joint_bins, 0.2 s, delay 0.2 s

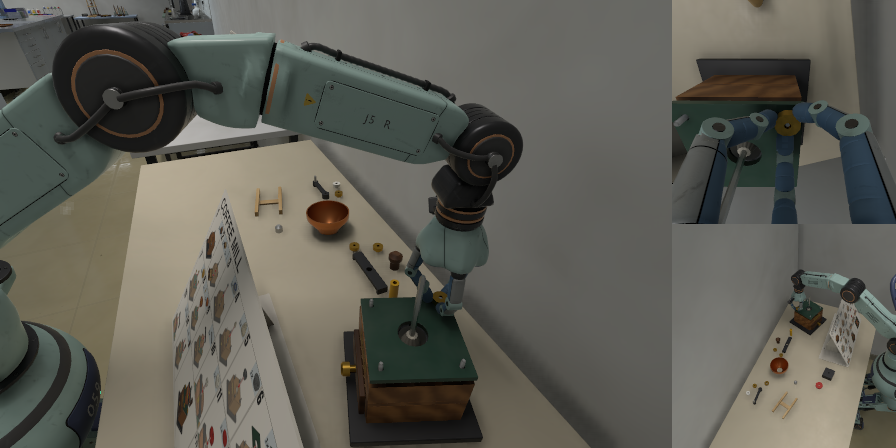R joints 16 42 56 3 72 33, 599 -175 903, 0 0 -100, 64 -77 0, 18, tips 0 -16 146, 21 6 146, -11 8 146. Torso joints 186. Base. Camera 316 -458 1303, 30 76 -57, 93 -37 -1

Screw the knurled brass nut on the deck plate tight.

128 128 127 128 128 137 6 128 129 128 128 130 129 127 126 127 128 128 128 128
